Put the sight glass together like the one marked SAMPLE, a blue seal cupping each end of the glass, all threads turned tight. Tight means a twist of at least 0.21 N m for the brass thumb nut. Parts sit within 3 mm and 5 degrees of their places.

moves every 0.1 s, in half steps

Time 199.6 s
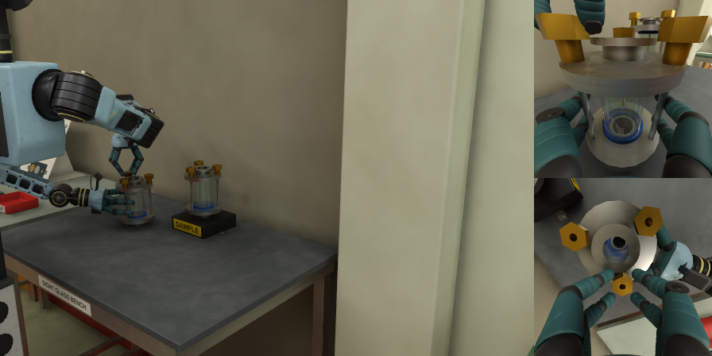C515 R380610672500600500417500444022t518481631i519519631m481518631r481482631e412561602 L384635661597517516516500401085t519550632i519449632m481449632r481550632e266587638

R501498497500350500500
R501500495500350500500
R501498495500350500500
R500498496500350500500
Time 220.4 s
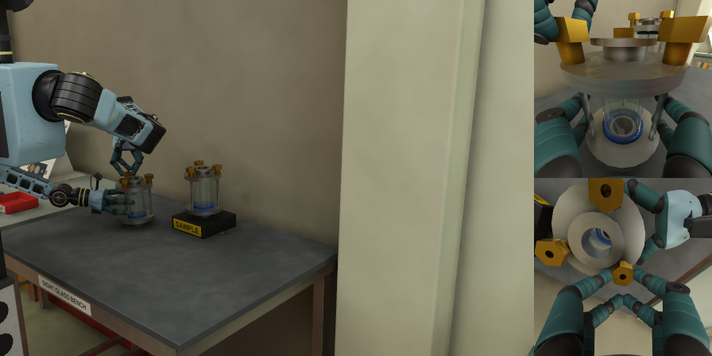C515 R380611676500599513400500502023t517481631i519519631m481506627r481495627e414565600 L384635662597517515515500401084t519549631i519449632m481449632r481550632e266587639

Rt500497500i500503500m500503500r500497500
Rt500495500i500504500m500504500r500495500
Rt501493500i500507500m500513502r500487502
Rt501495500m500514503r500485503
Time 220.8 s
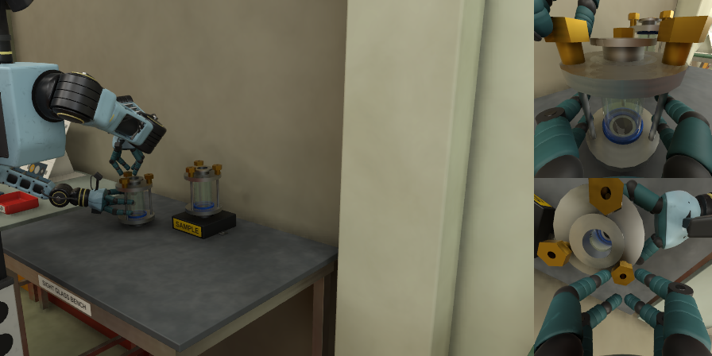C515 R381610676500599513400500503033t518475631i519524631m481511627r481489627e414565600 L384635662597517515515500401084t519549631i519449632m481449632r481550632e266587639

Rt501499500i500502500m500513503r500487503
Rm500509502r500491502
Rt500501500
Rm500503501r500497501
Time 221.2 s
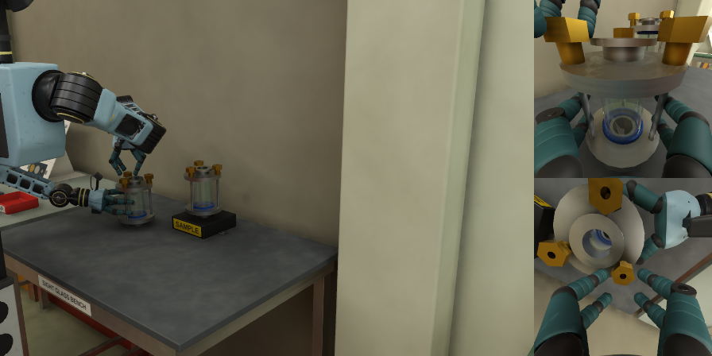C515 R381610676500599513400500503036t518474631i519526631m481524630r481476630e414565600 L384635662597517515515500401084t519549631i519449632m481449632r481550632e266587639

Rm500502501
R501496497
R501480497
R500462496502496499500
R499450491500468496500
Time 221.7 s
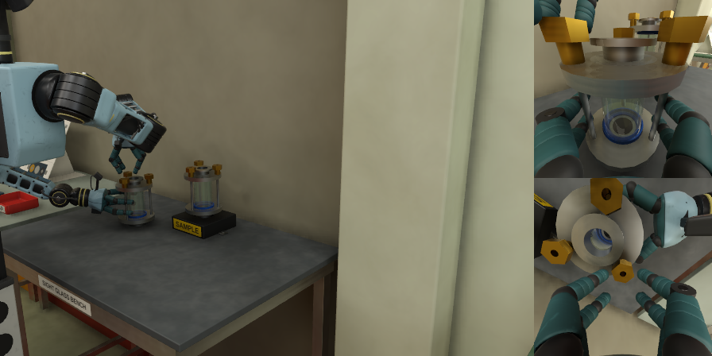C515 R380608676500599513400500503036t518474631i519526631m481526631r481474631e414564600 L384635662597517515515500401084t519549631i519449632m481449632r481550632e266587639

R501448486499434491500
R504456479497398488500
R505468474495374484500
R505476469495362484500
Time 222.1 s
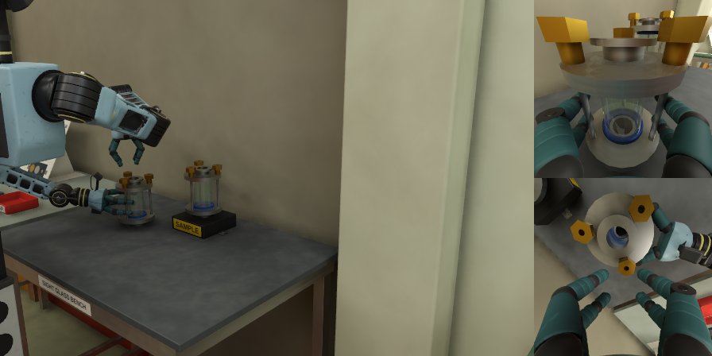C515 R381601674500599513409505458036t518474631i519526631m481526631r481474631e418560601 L384635662597517515515500401084t519549631i519449632m481449632r481550632e266587639

R505484465495356484500
R504488463494356485500
R505490462494354485500e525484492
R505494462495354487500
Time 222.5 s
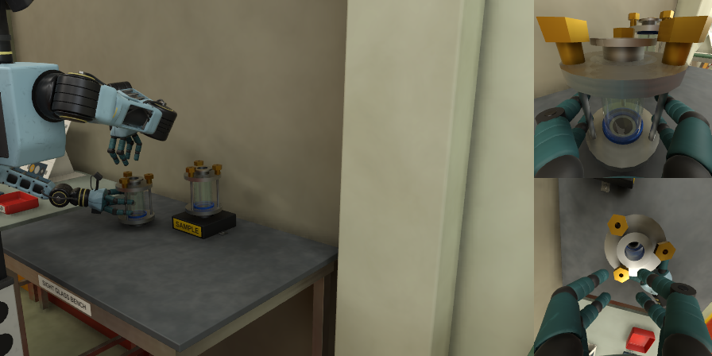C515 R381599669500600510467509406036t518474631i519526631m481526631r481474631e423556600 L384635662597517515515500401084t519549631i519449632m481449632r481550632e266587639

R505494462495354487500
R505498462494354490500
R504498463494354490500
R504500463495354491500
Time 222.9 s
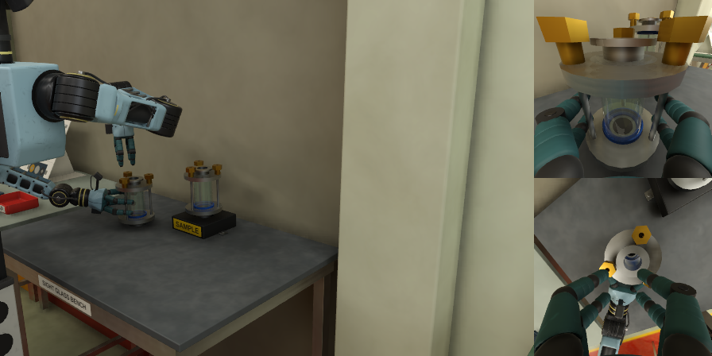C515 R382599663500600507546506411036t518474631i519526631m481526631r481474631e427553598 L384635662597517515515500401084t519549631i519449632m481449632r481550632e266587639

R504502463495354491500
R505504462496356493500
R505506462494356494500
R504508463494354494500e518496487
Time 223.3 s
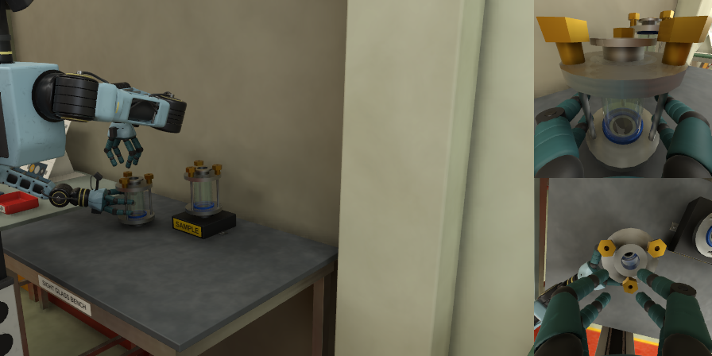C515 R383599658500600504596501472036t518474631i519526631m481526631r481474631e431551596 L384635662597517515515500401084t519549631i519449632m481449632r481550632e266587639

R505510465495354496500
R504516467493354497500
R503520470495360499500
R504530475495384499500
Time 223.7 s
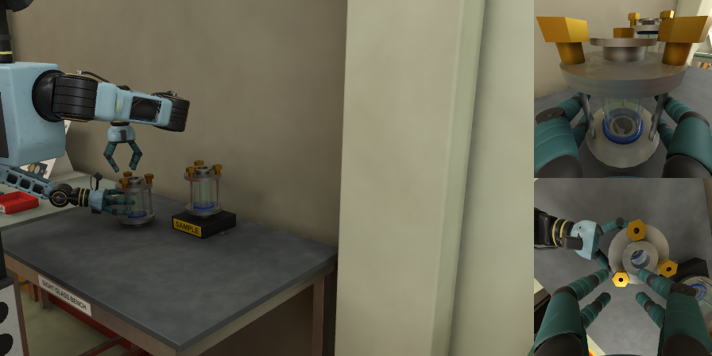C515 R383602653500600501587499550036t518474631i519526631m481526631r481474631e433550594 L384635662597517515515500401084t519549631i519449632m481449632r481550632e266587639

R502538480497414499500
R502540487497448499500
R500538493
R501526495
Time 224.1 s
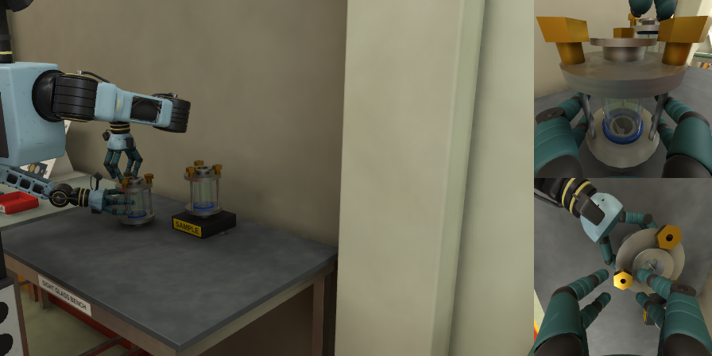C515 R383608650501600500562500579036t518474631i519526631m481526631r481474631e434551593 L384635662597517515515500401084t519549631i519449632m481449632r481550632e266587639

hold
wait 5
R501500497
hold
hold
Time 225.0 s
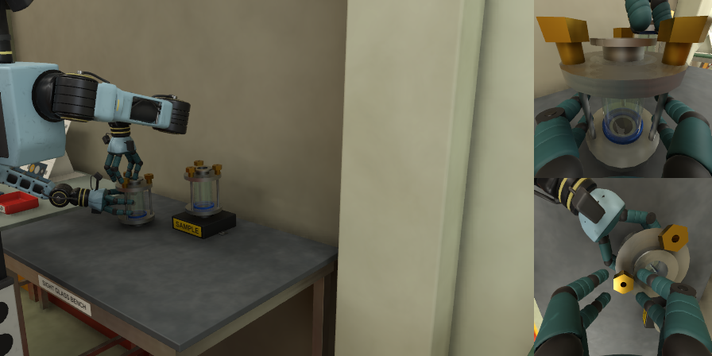C515 R383610650500600499561500579036t518474631i519526631m481526631r481474631e434552593 L384635662597517515515500401084t519549631i519449632m481449632r481550632e266587639

R499500498t500505500i500495500m500495500r500505500
R498502501
Rt500505500i500495500m500495500
R498502501t500505500i500495500m500495500r500505500
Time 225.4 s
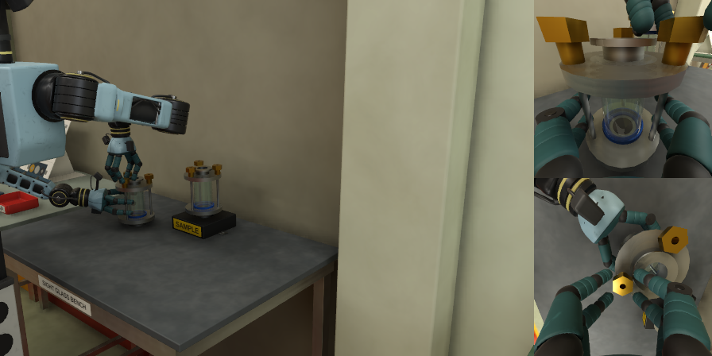C515 R383610651500600499561500579026t518479631i519521631m481521631r481479631e434552593 L384635662597517515515500401084t519549631i519449632m481449632r481550632e266587639

Rt500505500i500495500m500495500r500504500
Rt500505500i500495500m500495500r500504500
Rt500505500i500495500m500495500r500504500
R500500496501502502500t500505500i500495500m500495500r500504500
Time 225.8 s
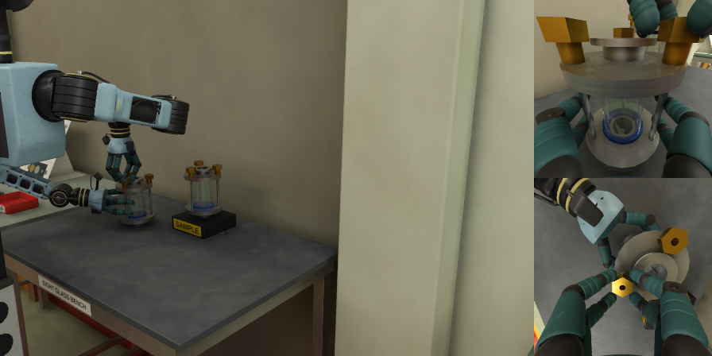C515 R383610651500600499561500579014t518485631i519516631m481516631r481484631e433552594 L384635662597517515515500401084t519549631i519449632m481449632r481550632e266587639

Rt500505500i500495500m500495500r500504500
R501500497500508500500t500504500i500495500m500495500r500504500
R501498497500526500500i500496500m500496500r500504500
R501498497500550500500t500501500i500499500m500498500r500501500
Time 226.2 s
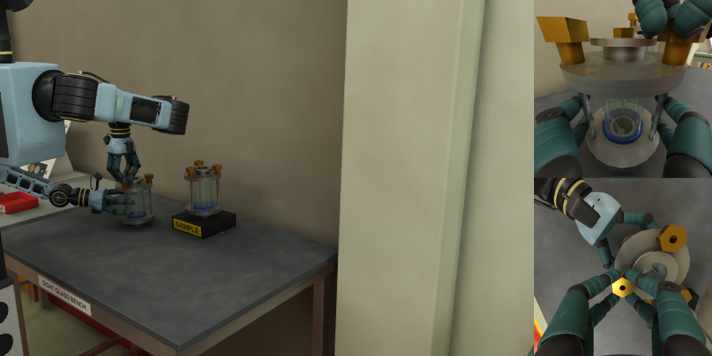C515 R383611651500600499567500574005t518490631i519511631m481511631r481488631e433553594 L384635662597517515515500401084t519549631i519449632m481449632r481550632e266587639

R501498497502572499500t500505498i500492497m500492497r500507497
R501498497502586499500t500509496i500488494m500487494r500512495
R499498498502594499500t500510495i500486493m500485493r500514494
R499498498502596499500t500508497i500493497m500489495r500508497
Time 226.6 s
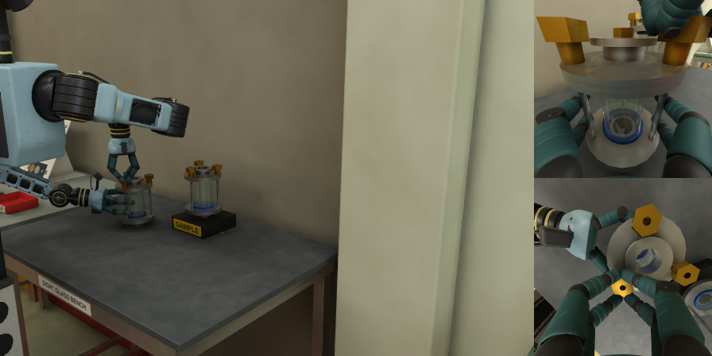C515 R383611651500600500593500536000t519491630i519505629m481509631r481492629e433554593 L384635662597517515515500401084t519549631i519449632m481449632r481550632e266587639

R499498498502596499500i500496498m500489495
R499498498500596500500t500509497i500494498m500486494r500508497 Li499531499
R499498498500596500500t500510496i500492497m500485493r500510496e493520497
R501498497500596500500r500510495
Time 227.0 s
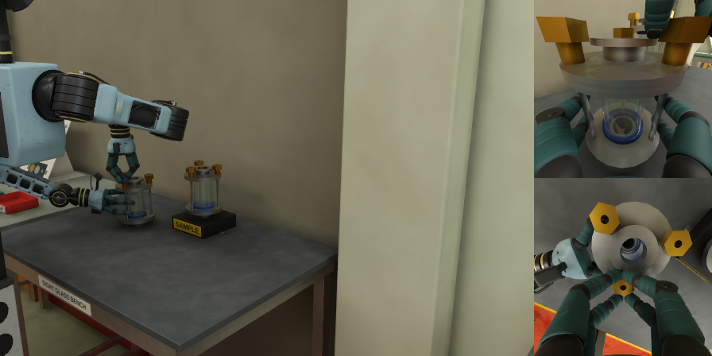C515 R383611651500600500599500485000t519492630i519506629m481510631r481493630e432556593 L384635662597517515515500401084t519549631i519449632m481449632r481549632e266587639

R501498497502596499500t500508496i500494497m500487493r500507496
R501498497502598499500t500506497i500496498m500489495r500504498
R501498497502598499500t499505498i500498499m500491496r500502499
R501498497500594500500i500499499
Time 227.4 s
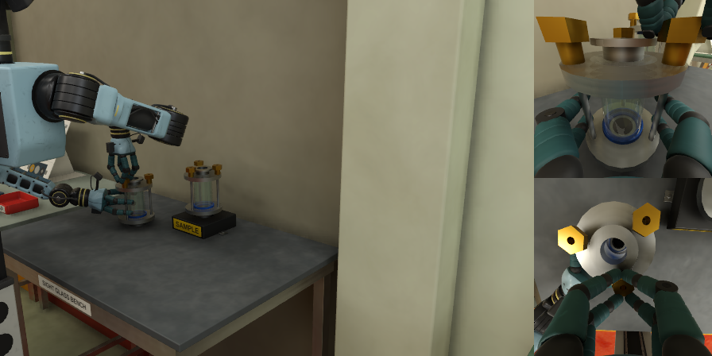C515 R383611651501600500577499436000t519491631i519506629m481510631r481493629e432559592 L384635662597517515515500401084t519549631i519449632m481449632r481549632e266587639

R499498498500578500500t499507497i500498499m500489495r500503499
R499498498500558500500t500507497m500488495
R499498498500544500500r500502499
R501498497500536500500m500489495
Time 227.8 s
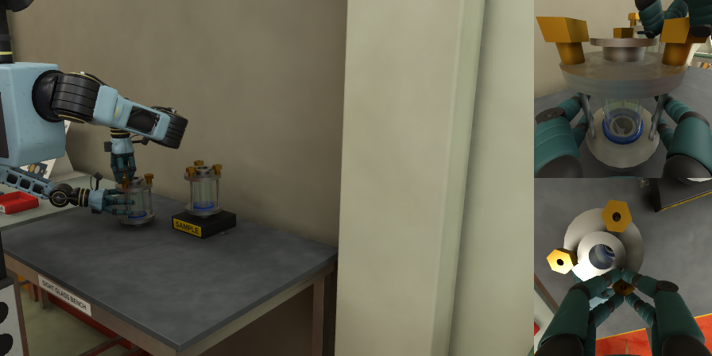C515 R383611651500600499553499415000t519491631i519506629m481510631r481494629e431561592 L384635662597517515515500401084t519549631i519449632m481449632r481549632e266587639

R501498497500534500500
R501498497500492500500 L501498497500500500500
hold
hold
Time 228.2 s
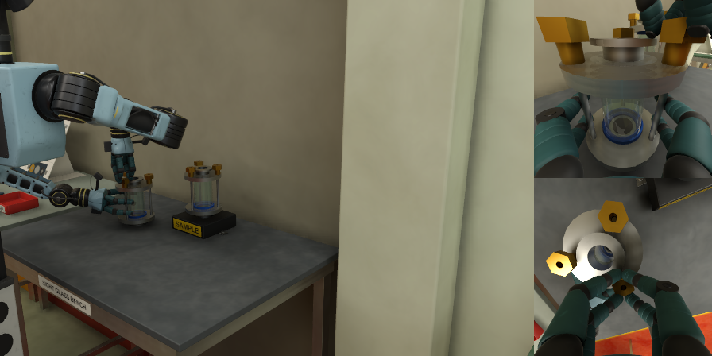C515 R383611651501600499552499415000t519492630i519506629m481510630r481492629e431561592 L384635662598516515515500401084t519549631i519449632m481449632r481549632e266587639

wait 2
Rt499504498i500498499m500494497r500502499
R501496497t500501500i500499500m500499500r500501500
R500494496t500498500i500502500m500502500r500498500
R500492496t500496500i500504500m500504500r500496500
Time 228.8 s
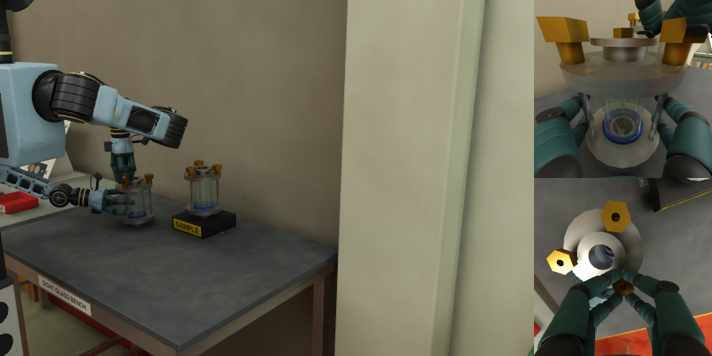C515 R383610651501600499554499416001t519490631i519507629m481511631r481491630e431560592 L384635662598516515515500401084t519549631i519449632m481449632r481549632e266587639

R500494496500498500500t500491500i500509500m500508500r500491500
R501496497500492500500t500481500i500521501m500518500r500480501 Li499531499m499530499r499475499
R501498497500472500500t500485500i500523501m500514500r500480501
R501498497500448500500i500514501m500509500r500489501
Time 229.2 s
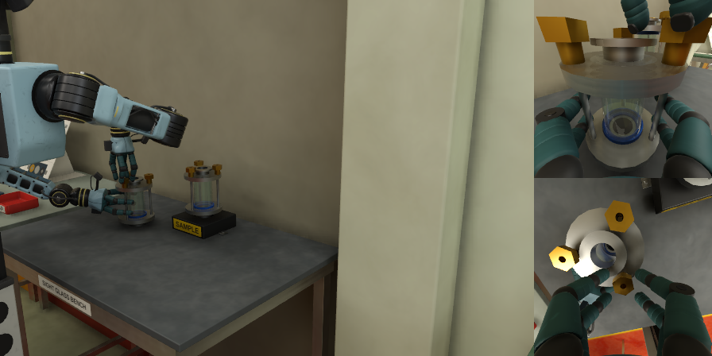C515 R383610651501600499560499420037t519474631i519527631m481526631r481474631e431560592 L384635662598516515515500401084t519549631i519449632m481449632r481549632e266587639

R501498497500424500500i500504500
R501498497501408502500
R501500497501398502500r500501500
R502500496501396502500
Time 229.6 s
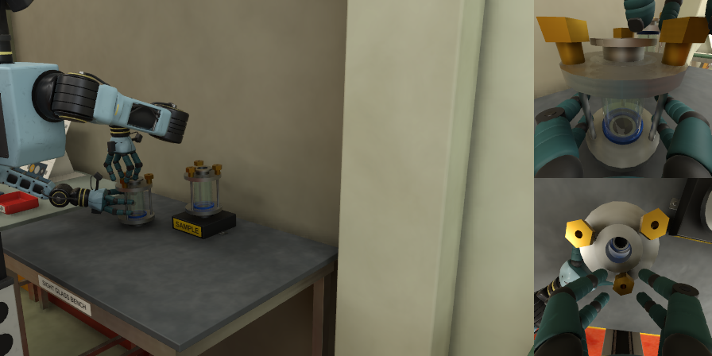C515 R383610651500600500591499459039t519473631i519528631m481527631r481472631e432557593 L384635662598516515515500401084t519549631i519449632m481449632r481549632e266587639

R500500496498394501500
R501498495498396501500
R502498492496414500500
R502498487491438501500
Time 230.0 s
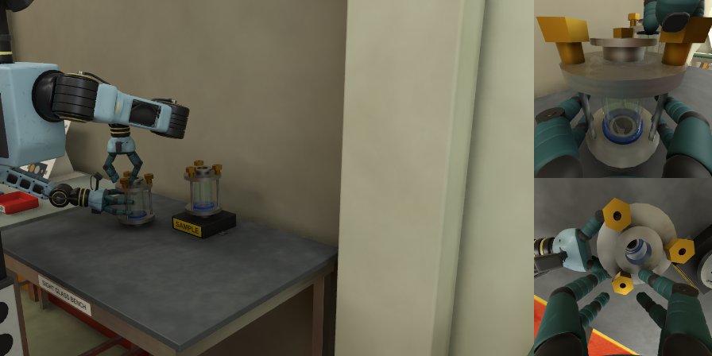C515 R383610650501600498599500512039t519473631i519528631m481527631r481473631e433555593 L384635662598516515515500401084t519549631i519449632m481449632r481549632e266587639

R503500482486464499500
R504502479483484499500
R506504478484494496500
R505504481486500497500
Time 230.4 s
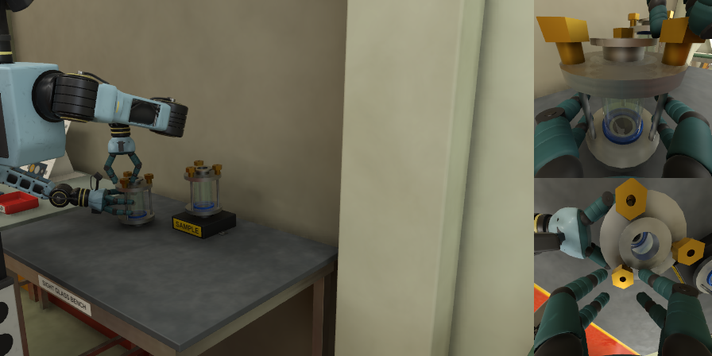C515 R384610648502599490597500523039t519473631i519527630m481527631r481473631e432554594 L384635662598516515515500401084t519549631i519449632m481449632r481549632e266587639

hold
R500502493495500499500t499500501i500500501
R500500496
hold
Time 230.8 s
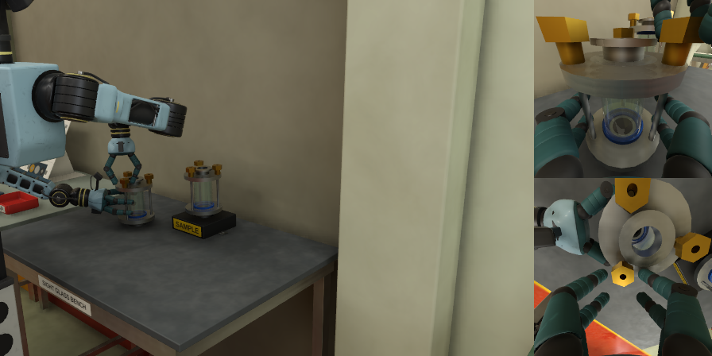C515 R384611647503599486597500523039t518472631i519528631m481527631r481473631e431554595 L384635662598516515515500401084t519549631i519449632m481449632r481549632e266587639

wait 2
Rt500512500i500488500m500488500r500511500
Rr500512500
R502500496500502500500t500506499i500494499m500495500r500505500
Rt500506497i500491496m500492497r500508497
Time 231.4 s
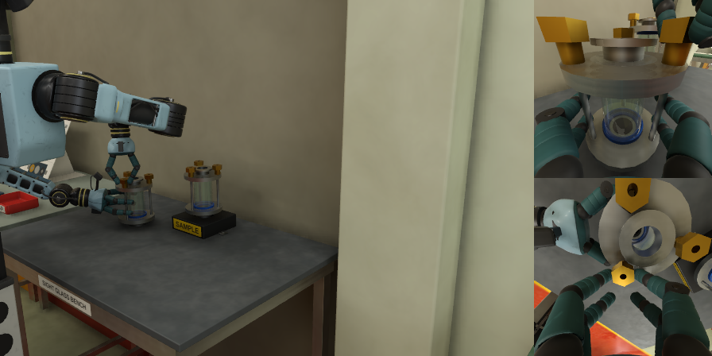C515 R384611647503599486597500522025t518480632i519521632m481518631r481482631e431554595 L384635662598516515515500401084t519549631i519449632m481449632r481549632e266587639

R502500496t500513494i500479491m500483492r500517492
Rt500520491i500470485m500473486r500527486
Ri500472486m500479489r500521489
R500498496501502502500t500521492i500470486r500515493
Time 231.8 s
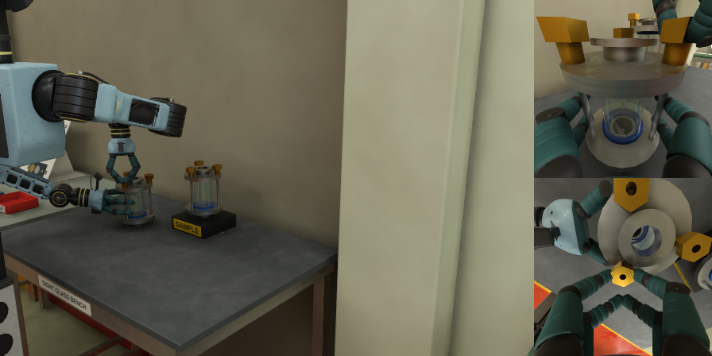C515 R384611647503599486598500522022t518481630i519519630m481505625r481494625e431554595 L384635662598516515515500401084t519549631i519449632m481449632r481549632e266587639

R500496496501504502500m500486493r500514493
R500496496501508502500
R498498497500516500500
R498498497500526500500
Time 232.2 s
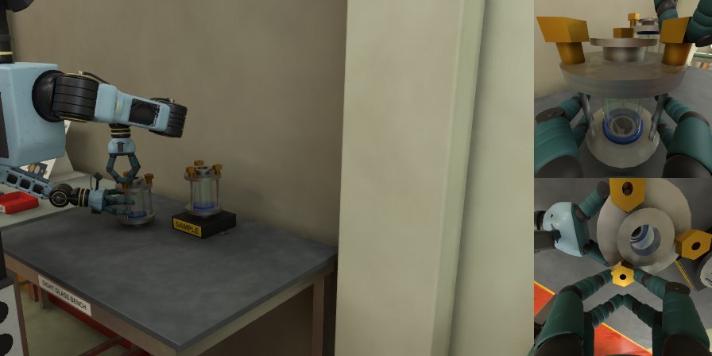C515 R384611647502599486599500517022t518481631i519519631m481505626r481495626e431554595 L384635662598516515515500401084t519549631i519449632m481449632r481550632e266587639

R495498496500534500500
R495498496500536500500
R495498496500538500500
R495498496502536499500
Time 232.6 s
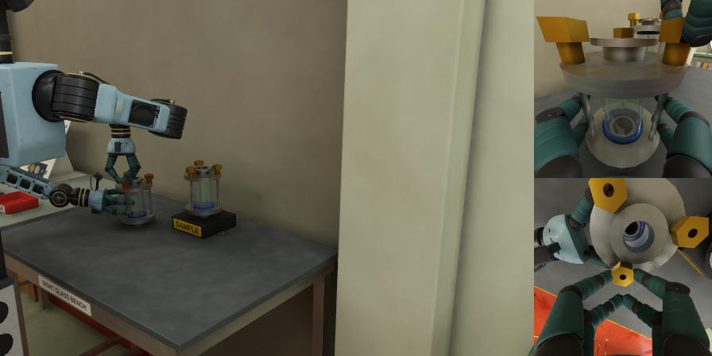C515 R383611647499599486600500498022t517481631i519519631m481505626r481495626e431555594 L384635662598516515515500401084t519549631i519449632m481449632r481550632e266587639

R497498495502530499500
R498498497500524500500
R498498497500518500500e498510497
R498498497500516500500
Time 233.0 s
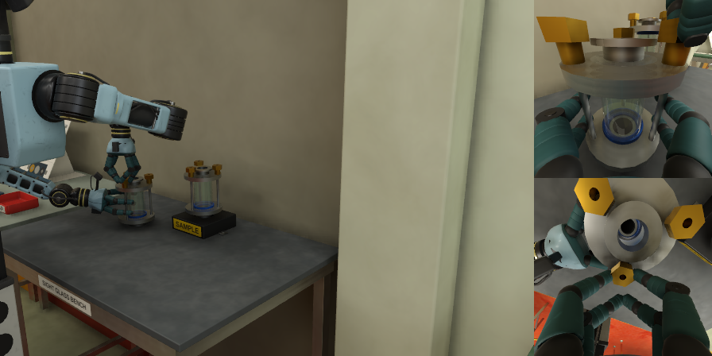C515 R382611647498599486599500485022t517481631i519519631m481505626r481495626e431556594 L384635662598516515515500401084t519549631i519449632m481449632r481550632e266587639

R498498497500514500500
R498498497500514500500
R500498496501514502500
R500498496501514502500
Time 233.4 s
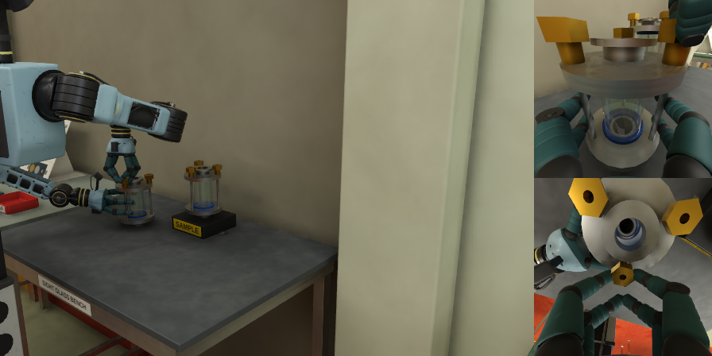C515 R382611647497599486598500479022t517481631i519519631m481505626r481495626e431557594 L384635662598516515515500401084t519549631i519449632m481449632r481549631e266587639

R500498496500514500500
R498498497500514500500t502521491i499470485
R498498497502516499500i499470485
R498498497502516499500i498470485
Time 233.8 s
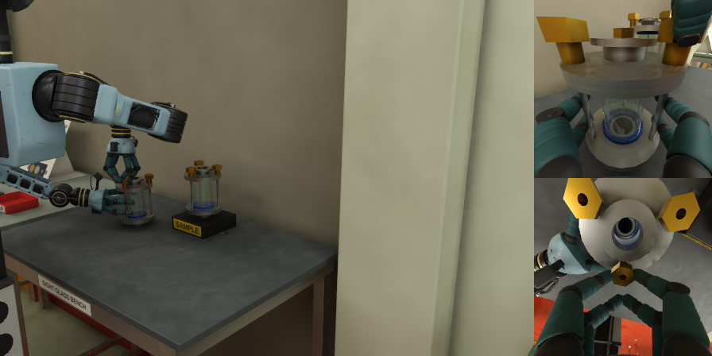C515 R382611647496599487596500472022t517481631i519519631m481505626r481495626e431557593 L384635662598516515515500401084t519549631i519449632m481449632r481549631e266587639

R498498497500514500500i498470485
R498498497500514500500i498470485
R500498496500514500500i498470485
R498498497500516500500i498470485
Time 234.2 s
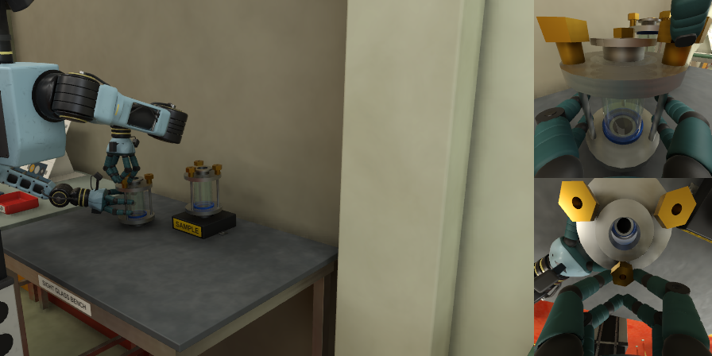C515 R382611647495599487594500466022t517481631i519519631m481505626r481495626e431558593 L384635662598516514515500401084t519549631i519449632m481449632r481549631e266587639

R498498497500516500500i498470485
R500498496500498500500i498470485 L501498497500500500500
Ri498470485
Ri498470485
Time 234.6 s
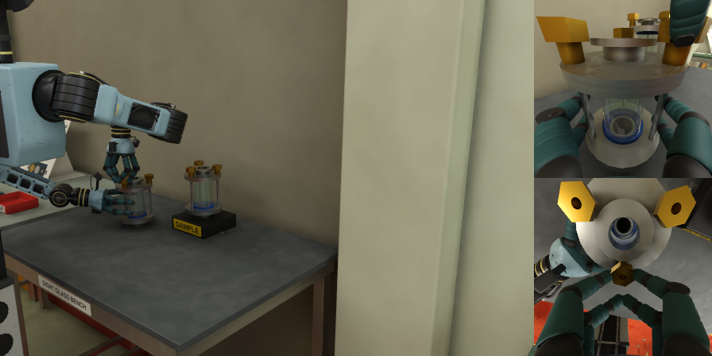C515 R381611647495599487594500466022t518481631i519519631m481505626r481495626e431558593 L384635662598516514514500401084t519549631i519449632m481449632r481549631e266587639

Ri498470485
Ri498470485
Ri498470485
R501498497500508500500i498470485
R501498497500512500500i498470485
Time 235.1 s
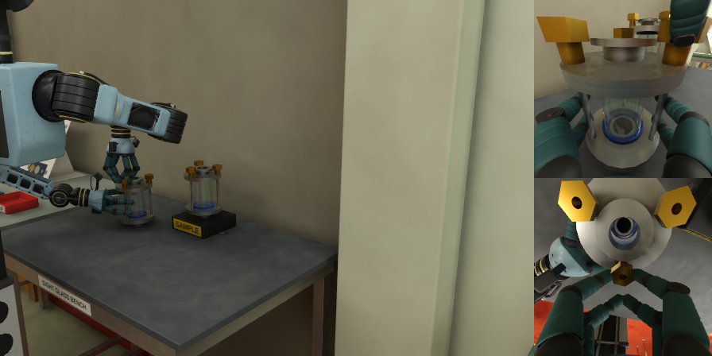C515 R381611647495599487594500466022t518481631i519519631m481505626r481495626e431558593 L384635662598516514514500401084t519549631i519449632m481449632r481549631e266587639

R498496497500516500500i498470485
R498498497500516500500i498470485
Ri498470485
Ri497470485
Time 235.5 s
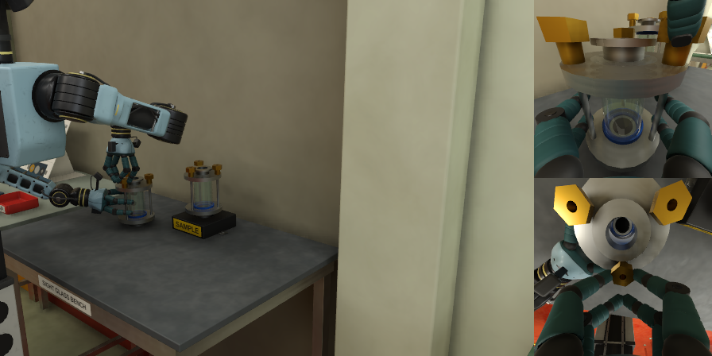C515 R381611647494599487592500460022t518481631i519519631m481505626r481495626e431558593 L384635662598516514514500401084t519549631i519449632m481449632r481549631e266587639

Ri497470485
R501498497502504499500i497470485
Ri497470485
Ri497470485
Rt501520492i498471487
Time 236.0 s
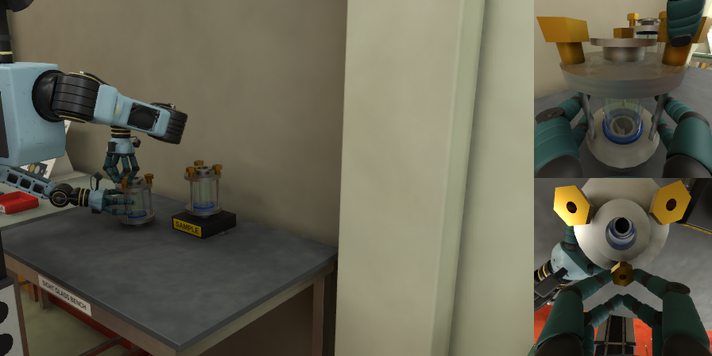C515 R381611647495599487591500459022t517481631i519519631m481505626r481494626e431558593 L384635662598516514514500401084t519549631i519449632m481449632r481549631e266587640

Rt501510497i499485495m500493497r500507497
R500496496t500499500i500501500m500501500r500499500
Rt500498500i500502500m500502500r500498500
Rt500496500i500504500m500504500r500496500
Rt501493500i500507500m500512502r500489502
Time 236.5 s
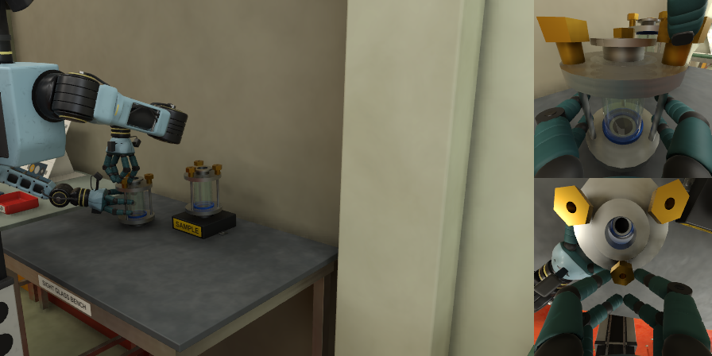C515 R381611647495599487591500458029t517477631i519523631m481509627r481491627e431558593 L384635662598516514514500401084t519549631i519449632m481449632r481549631e266587640

Rt501493500i500507500m500514504r500486504
Rt501497500i500503500m500514504r500486504
Rt500501500
Rt500502500i500499500m500506501r500494501
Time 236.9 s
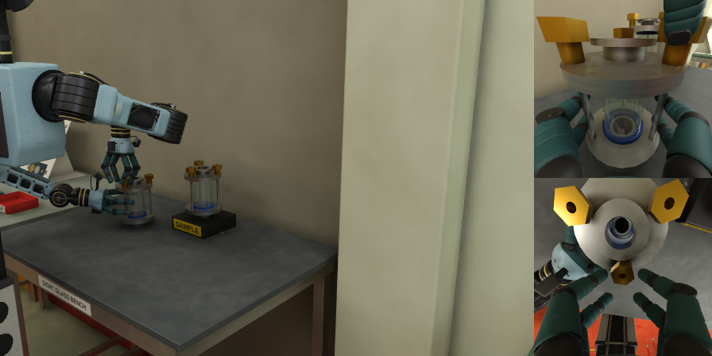C515 R381611647495599487591500458038t518473631i519527631m481523631r481477631e431558593 L384635662598516514514500401084t519549631i519449632m481449632r481549631e266587640

R501498497i500499500
hold
hold
R501488497m500501500r500499500
R501472497
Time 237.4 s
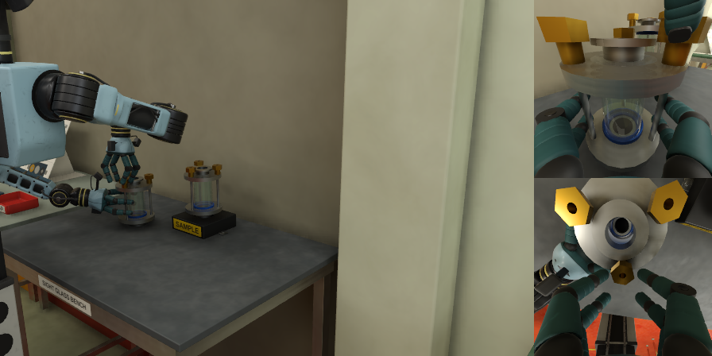C515 R381610647495599487591500458036t518474631i519527631m481525631r481475631e431558593 L384635662598516514514500401084t519549631i519449632m481449632r481549631e266587640

R509454504503490501500
R523438515505472501500
R546440535511444503500
R572456559517416501500
